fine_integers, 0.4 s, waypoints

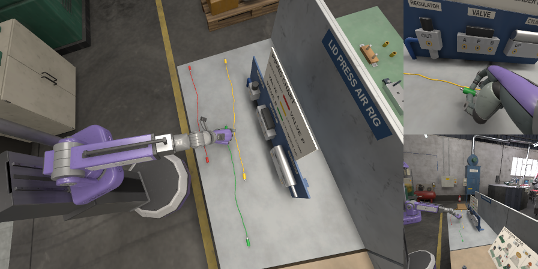R 706 -107 37, 29 41 -87, 82 -58 0, 0, tips 18 36 105, 20 58 104, 7 31 71, -8 28 66, -17 30 57. Base. Camera 585 -407 980, 0 34 -94, 88 -44 -16
70645,-10739,3711,-25039,-12982,-6696,0,1819,3601,10464,2043,5799,10366,702,3101,7097,-806,2847,6556,-1684,2996,5678,0,0,0

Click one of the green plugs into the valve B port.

72681,-13564,4939,-27388,-8982,-7303,17,2120,6008,8545,2410,3672,8629,707,3206,6998,-817,2847,6325,-1667,3073,5702,-2,-1,0
